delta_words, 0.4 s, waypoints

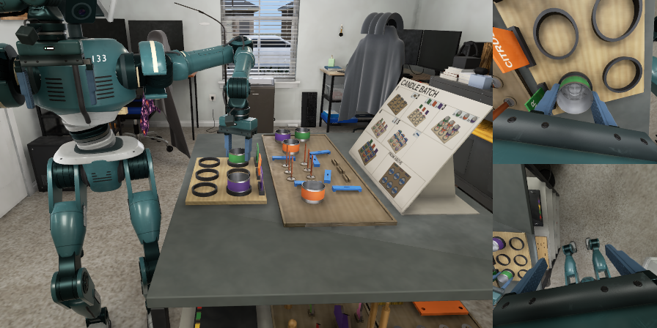R -389 155 723, 0 100 0, -95 0 -30, 110. L -25 387 1007, -1 100 0, -88 -1 48, 56. Base. Camera 430, 0 38 92, 100 0 0

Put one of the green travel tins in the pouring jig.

R right 0 L down 3 open 10 B500500500
